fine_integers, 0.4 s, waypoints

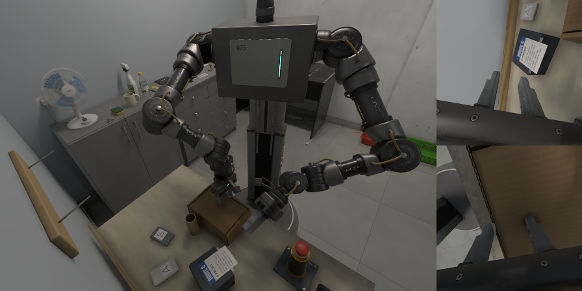R 390 -74 87, 0 0 -100, 94 -34 0, 51. L 554 75 194, 75 -51 -42, -35 24 -91, 30. Base. Camera 907 176 831, -71 -35 -62, -37 92 -10
38979,-7376,8725,25641,18095,-7,5070,55354,7545,19370,-10746,20289,-12934,3020,0,0,0

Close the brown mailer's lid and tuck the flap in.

38838,-7896,9571,25634,18087,15,5078,55455,6666,17003,-10753,20282,-12941,4420,5,-1,-2
